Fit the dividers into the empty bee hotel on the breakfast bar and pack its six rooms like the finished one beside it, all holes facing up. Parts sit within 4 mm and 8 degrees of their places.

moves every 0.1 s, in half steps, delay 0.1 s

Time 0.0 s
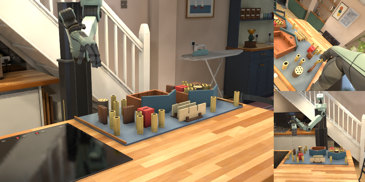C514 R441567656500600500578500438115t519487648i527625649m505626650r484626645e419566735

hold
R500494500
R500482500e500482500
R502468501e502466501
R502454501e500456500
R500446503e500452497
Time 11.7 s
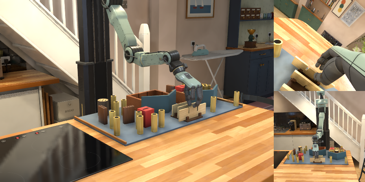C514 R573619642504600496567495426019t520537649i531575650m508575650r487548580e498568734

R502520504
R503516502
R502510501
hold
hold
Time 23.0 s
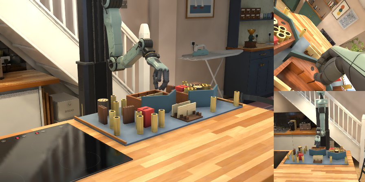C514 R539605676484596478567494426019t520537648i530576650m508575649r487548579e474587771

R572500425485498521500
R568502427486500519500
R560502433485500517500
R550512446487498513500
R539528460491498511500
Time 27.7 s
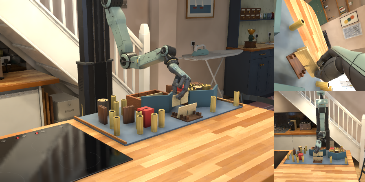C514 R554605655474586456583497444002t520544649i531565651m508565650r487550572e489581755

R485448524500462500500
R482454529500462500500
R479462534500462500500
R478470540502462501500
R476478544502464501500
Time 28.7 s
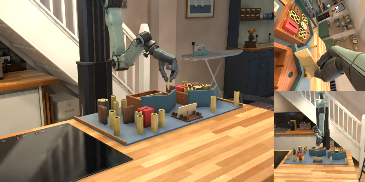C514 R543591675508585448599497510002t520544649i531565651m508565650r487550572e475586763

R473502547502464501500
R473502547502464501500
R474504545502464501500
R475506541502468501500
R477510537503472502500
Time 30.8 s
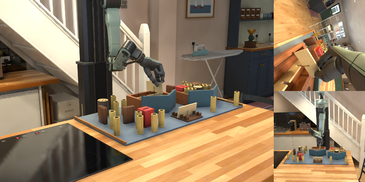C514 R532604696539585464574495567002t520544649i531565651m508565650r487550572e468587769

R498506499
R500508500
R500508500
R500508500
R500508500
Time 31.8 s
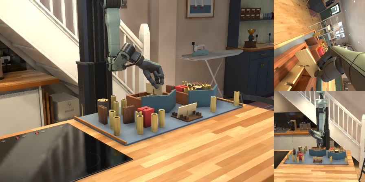C514 R532607697539585464574495567002t520544649i531565651m508565650r487550572e467588770

R502506497505500503500
R502506497507500504500
R504506498505500503500
R504504498
R501502498501500503500
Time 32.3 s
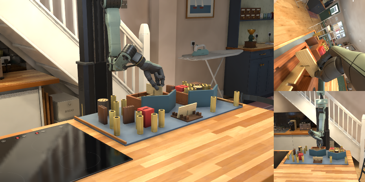C514 R533609696537587468574494567002t520544649i531565651m508565650r487550572e468587768

hold
hold
R500504500t502508498i499495498m500497498r500501499
R500506500t502509498i499494498m499496498r500501498
R500508500t502509497r500501497
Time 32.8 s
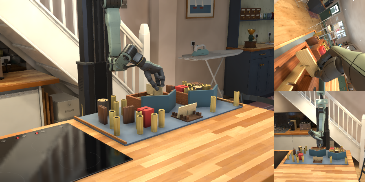C514 R532610696536588468574494567002t520544649i531565651m508565650r487550571e468587768

R500510500r500501497
R502512501
R502516501
R500516500
R500512500
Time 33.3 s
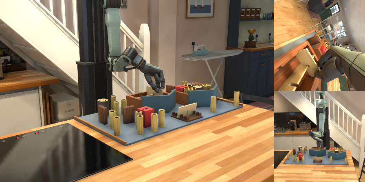C514 R533614696536588468574494567002t520544649i531565651m508565650r486551568e468587769

R500508500
R500506500
R498504499
R497502498
R498504499
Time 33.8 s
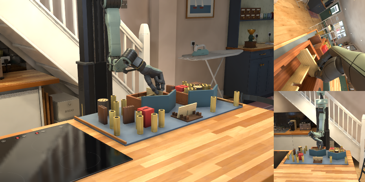C514 R532615696536588468574494567002t520544649i531565651m508565650r486551568e468587769

R498508499
R500514500
R500518500
R500520500
R500520500
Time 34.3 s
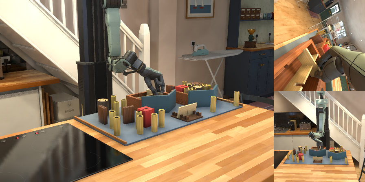C514 R532619696536588468574494567002t520544649i531565651m508565650r486551568e468588770

R500516500
R499512502
R499506502
R500504500498500499500
R500502500
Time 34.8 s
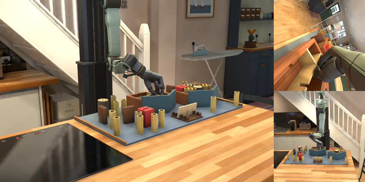C514 R532622696536587468574494567002t520544649i531565651m508565650r486551568e467588771

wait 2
Rt500504499i499497499m500498499
Rt499500500i500500501m500499500
Rt500499500i500501500m500501500
Rm500501500
Rt501499500i500501499m500501500
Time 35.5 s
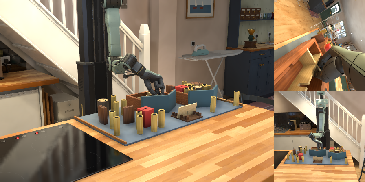C514 R532622696536587467574495567004t519542649i531565652m508566650r486551568e467588771

Ri500503500m500502500
Rt501496500i500508500m500505500r500500501
Rt500492499i501516498m500509499r500498505
Rt499494499i500509496m500507500r500497508
Rt499498500i500507498r500498508
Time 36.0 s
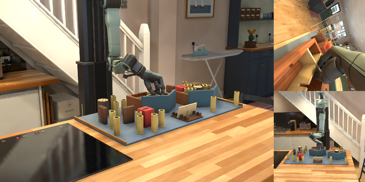C514 R532622696536587467574495567018t520537649i531574650m508573650r487550571e467588771

Rt500501500i500502500r500499506
Rt500502500
R499494502r500500502
R500484500i500500501
R500470500501504498500i500499501
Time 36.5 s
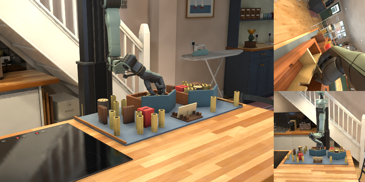C514 R532621696536587467574495567020t520537649i531577649m508575650r487548579e467588771

R503454499500510500500i500498500
R505450496500518500500i500498500
R509452489500524500500
R515462483500526500500
R520470475500528500500
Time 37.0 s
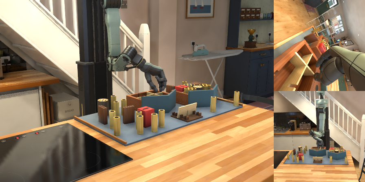C514 R534609694531587462583494555019t520537649i531575650m508575650r487548580e468588771

R522480469499528502500
R523490467499528502500
R525496464498530499500
R529498461498532499500
R530500460497534501500
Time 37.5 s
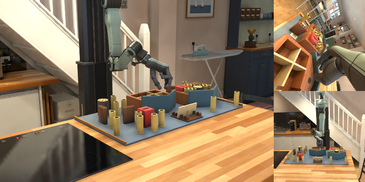C514 R540605685518588456595495530019t520537649i531575650m508575650r487548580e470587769

R529500457497536501500
R529500457498538499500
R530500460498538499500
R530500460497536501500
R531500458499536502500
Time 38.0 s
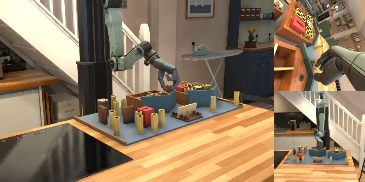C514 R547605673501587452600496495019t520537649i531575650m508575650r487548580e475586765

R530500455499536502500
R530500455497536501500
R530500455497538501500
R531500453497538501500
R530502455499534502500
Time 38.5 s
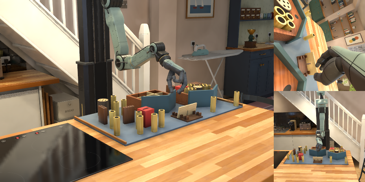C514 R555605660483587454592497460019t520537649i531575650m508575650r487548580e486582757

R528502458499530502500
R525504464497528501500
R523508467498524499500
R517516473500522500500
R514528478499522502500
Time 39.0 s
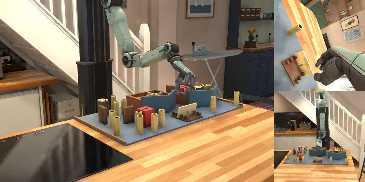C514 R561607649470587461576497435019t520537649i531575650m508575650r487548580e496576749

R510530487499518502500
R504522493498512499500
R499514497498506499500
R499508502500504500500
hold
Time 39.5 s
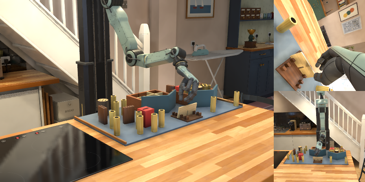C514 R563612647465587464569497427019t520537649i531575650m508575650r487548580e499575748

R500502500
hold
R500500500
hold
hold
R500508496
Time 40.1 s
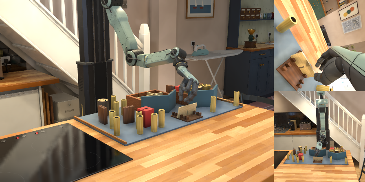C514 R563613647465587464568497427019t520537649i531575650m508575650r487548580e499575748

R501518491
R500524488
R500528488
R496528491
R494526494
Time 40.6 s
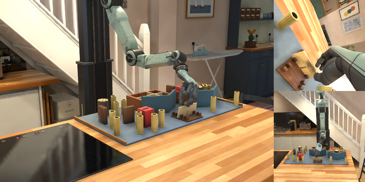C514 R562619645465587464568497427019t520537649i531575650m508575650r487548580e500574747

R496522495
R496516495
R498510496
hold
hold
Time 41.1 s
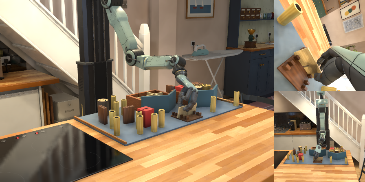C514 R562623644465587464568497427019t520537649i531575650m508575650r487548580e499574747

Rt500501500i500498500m501498500
Rt500504500i500495500m501495500
Rt500504500i500494500m500495500
Rt500504500i500494500m500494500
Rt500504500i500494500m500494500
Rt500504500i500494500m500494500
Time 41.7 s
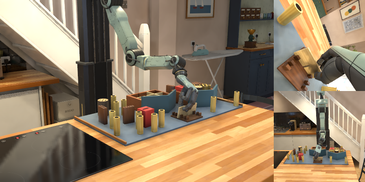C514 R562623644465587464568497427008t520541649i531569650m508568650r487548580e499574747

Rt500504500i500494500m500494500
Rt500502499i500499499m500498499
Rt500505498i499499498m500499498r500500497
Rr500500496
Rt500508498i500496499m499496498
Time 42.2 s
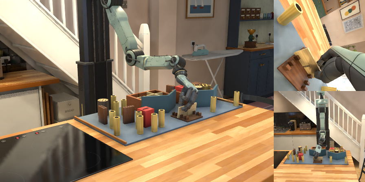C514 R562623644465587464568497427003t520543648i530565649m509566650r487548577e499574747

Rt500506499m499495499r500500497
Rr500500497
R500498500
R500488500t501507498r500501498
R500474500
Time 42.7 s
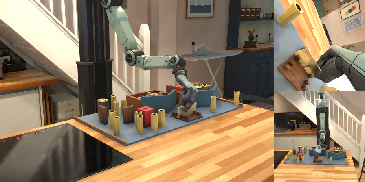C514 R562623644465587464568497427002t519543649i531564650m508564650r487549573e499574747

R499454502500494500500
R498438503500484500500r500501499
R493430507499474502500
R485428512499468502500
R479434520500464500500
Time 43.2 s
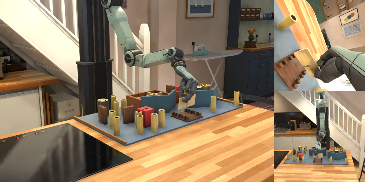C514 R561608645471586458578497438002t520543649i532564650m508564650r487550572e495576748

R473442525500462500500
R465454530502462501500
R462464535502462501500
R457476539502462501500
R455484543502464501500
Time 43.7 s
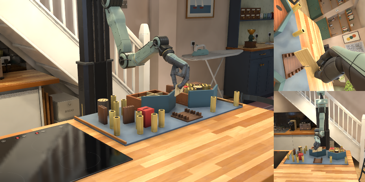C514 R552593654489586450596497474002t520543649i532564650m508564650r487550572e485580751

R455492543500464500500
R453498542500462500500
R453500542502462501500
R453502542502462501500
R453504542502464501500
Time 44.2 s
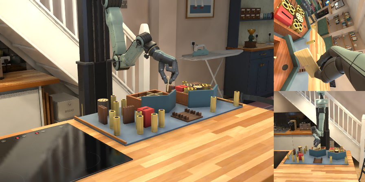C514 R541592665506585448600497506002t520543649i532564650m508564650r487550571e476584757

R453504542503464502500
R453502542503462502500
R453502542502462501500
R454504540502466501500
R459506536502470501500
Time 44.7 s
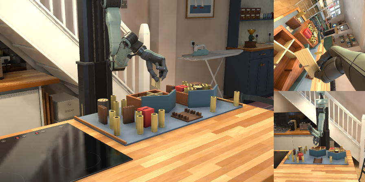C514 R529592676523585453591497540002t520543649i532564650m508564650r487550571e470585759

R461514532502472501500
R465524530503472502500
R474538524503474502500
R482546515502476501500
R489538507502482501500
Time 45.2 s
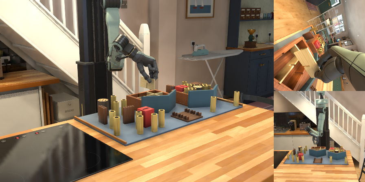C514 R521598685535585461578497563002t520543649i532564650m508564650r487550571e467586760

R496524502502490501500
R500512500
R500506500501498503500
hold
hold
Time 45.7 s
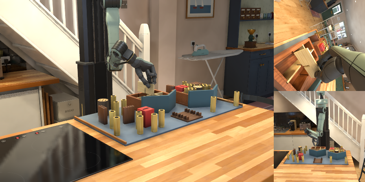C514 R520603685537586464573498569002t520543649i532564650m508564650r487550571e467586760

R500500500502500497500
R499502502501500494500
R497504501501502494500
R497504501502502492500
R499502502502502492500
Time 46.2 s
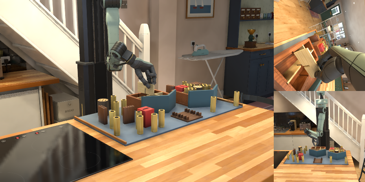C514 R520604686541584465573493568002t520543649i532564650m508564650r487550571e466586761

R499504502503502495500
R499506502
R500506500
R500506500
R500506500
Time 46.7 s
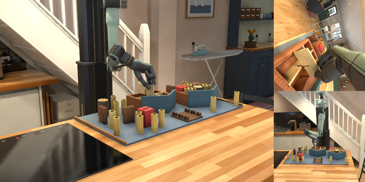C514 R520605686543584466573490567002t520543649i532564650m508564650r487550571e466586762

R500508500
R500508500
R498506503
R497504505
R498504503
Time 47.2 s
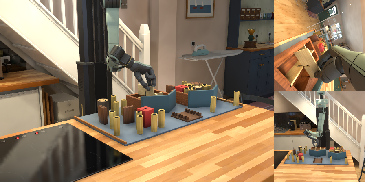C514 R520607686543584466573490567002t520543649i532564650m508564650r487550571e466586763

R500504500502500501500
R501506498503500502500
R502506497505500503500
R502506497505500503500
R502506497504500505500
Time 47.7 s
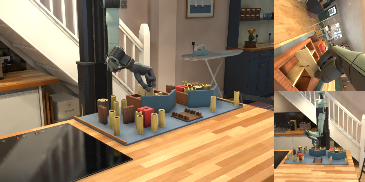C514 R520608686541585468573490567002t520543649i532564650m508564650r487550571e466586761

hold
R503500499502500501500
hold
R500500500
hold
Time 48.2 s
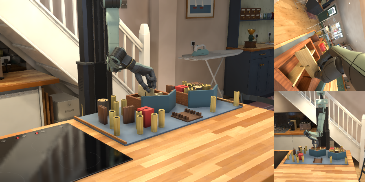C514 R520609686540587470574490567002t520543649i532564650m508564650r487550571e466586760

hold
R500504500t502509498i498496499m500496498r500500499
R500508500t502511497m500495498r500500498
R500508500r500501497
R502508501i499495498
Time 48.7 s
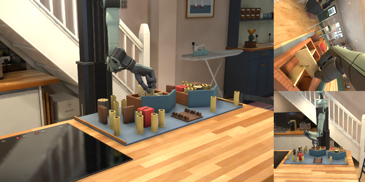C514 R520611685540587470574490567002t520543649i530564650m508564650r487551570e466586760

R502512501
R502516501
R502516501
R500512500
R500510500
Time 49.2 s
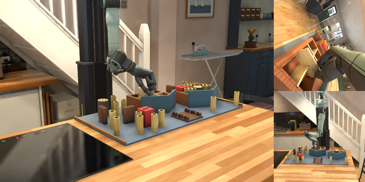C514 R520614686540587470574490567002t520543649i531564650m508564651r486551568e466586761

R500508500
R498504499
R497502498
R498504499
R500508500
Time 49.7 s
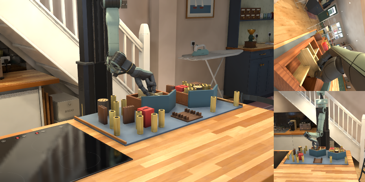C514 R520616685540587470574490567002t520543649i531564650m508564651r486551568e466586761

R500514500
R502518501
R502518501
R500518500
R499516502
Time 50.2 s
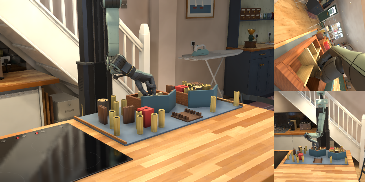C514 R520620685540587470574490567002t520543649i531564650m508564651r486551568e466586762

R499512502
R499508502498500499500
hold
hold
hold
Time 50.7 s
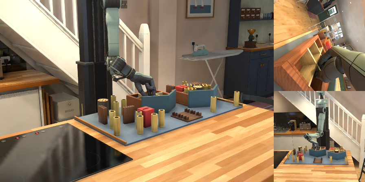C514 R520622686540586469574490567001t520543649i531564650m508564651r486551568e466586763

Rt501505499i500498500m500498499
R500502500t500499500i500500501m500499500
Ri500501500m500501500
hold
Rt500499500i500502500m500501500
Ri500502500m500502500
